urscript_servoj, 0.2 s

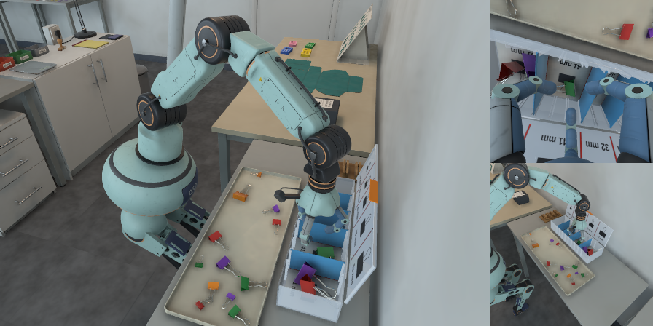R joints 31 30 82 7 58 -104, 475 -284 86, 1 0 -100, 35 94 0, 49, tips 0 -33 133, 28 16 133, -28 16 133. Torso joints 161. Base. Camera 443 -885 714, -19 79 -59, 97 23 0
servoj([0.5348, 0.5321, 1.4278, 0.1234, 1.0070, -1.8077])
rq_move(167)
set_thumb([0.000, -0.033, 0.133])
set_index([0.028, 0.016, 0.133])
set_middle([-0.028, 0.016, 0.133])
set_torso([0.161])
set_base([0.000, 0.000, 0.0000])

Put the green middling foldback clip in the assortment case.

servoj([0.5778, 0.5145, 1.4647, 0.1323, 0.9920, -1.7345])
set_thumb([0.000, -0.032, 0.133])
